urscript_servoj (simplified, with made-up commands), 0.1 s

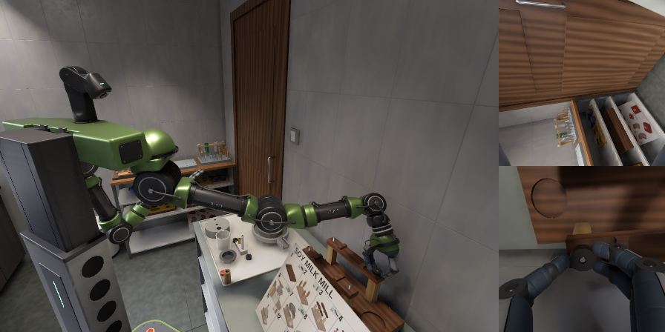R joints 61 65 36 -36 -82 -116, 379 -892 173, 0 0 -100, 58 81 0, 24, tips 0 -22 145, 12 19 146, -12 19 147. L joints -18 5 127 -2 -101 -2, 598 58 191, 90 -28 -33, -30 14 -94, 126, tips 0 103 127, 12 -102 129, -12 -102 129. Torso joints 558. Base. Camera -381 -786 805, 83 43 -36, 46 -89 -1
right: servoj([1.0651, 1.1265, 0.6268, -0.6287, -1.4352, -2.0276])
right: rq_move(207)
right: set_thumb([0.000, -0.022, 0.145])
right: set_index([0.012, 0.019, 0.146])
right: set_middle([-0.012, 0.019, 0.147])
left: servoj([-0.3088, 0.0938, 2.2119, -0.0271, -1.7642, -0.0325])
left: rq_move(0)
left: set_thumb([0.000, 0.103, 0.127])
left: set_index([0.012, -0.102, 0.129])
left: set_middle([-0.012, -0.102, 0.129])
set_torso([0.558])
set_base([0.000, 0.000, 0.0000])

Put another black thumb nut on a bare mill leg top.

right: servoj([1.0962, 0.9943, 0.8921, -0.3975, -1.3030, -2.5338])
right: rq_move(196)
right: set_thumb([0.000, -0.024, 0.145])
right: set_index([0.012, 0.022, 0.146])
right: set_middle([-0.012, 0.023, 0.147])
set_base([0.000, 0.000, -0.0005])
